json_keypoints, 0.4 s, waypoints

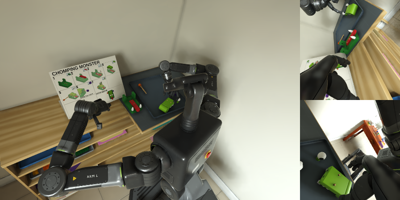R 354 -290 899, -3 21 -98, -99 -16 0, 74, tips 15 2 124, 24 91 125, 6 91 125, -10 40 66, -21 39 60. L 517 159 903, 47 0 -88, 0 100 0, 96, tips 15 12 123, 24 -106 124, 6 -106 125, -10 -40 66, -21 -39 60. Base. Camera -86 457 1663, 46 -56 -69, -69 -71 12
{"right": {"points": [357.7, -314.8, 1016.1, 400.1, -282.4, 898.8, 307.4, -297.7, 898.8], "thumb": [14.8, 2.1, 124.3], "index": [24.1, 91.1, 125.4], "middle": [6.4, 91.1, 125.3], "ring": [-9.8, 39.8, 65.9], "little": [-21.1, 38.9, 59.6]}, "left": {"points": [460.8, 159.2, 1009.3, 516.8, 217.2, 903.1, 517.1, 101.2, 903.3], "thumb": [15.1, 12.2, 123.0], "index": [23.6, -105.9, 124.3], "middle": [6.4, -106.2, 125.1], "ring": [-9.6, -39.9, 65.8], "little": [-21.3, -38.7, 60.0]}, "base": [0.0, 0.0, 0.000]}

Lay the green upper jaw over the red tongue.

{"right": {"points": [356.4, -310.5, 961.1, 398.5, -278.1, 843.8, 306.2, -293.3, 843.7], "thumb": [14.8, 2.2, 124.3], "index": [24.1, 91.3, 125.3], "middle": [6.4, 91.3, 125.3], "ring": [-9.8, 39.9, 65.6], "little": [-20.9, 38.8, 59.7]}, "left": {"points": [460.9, 159.3, 1009.2, 516.8, 217.2, 903.0, 517.1, 101.2, 903.3], "thumb": [15.1, 12.3, 122.7], "index": [23.7, -105.4, 124.8], "ring": [-9.6, -40.3, 65.5], "little": [-21.1, -38.6, 60.0]}, "base": [0.1, 0.1, 0.000]}
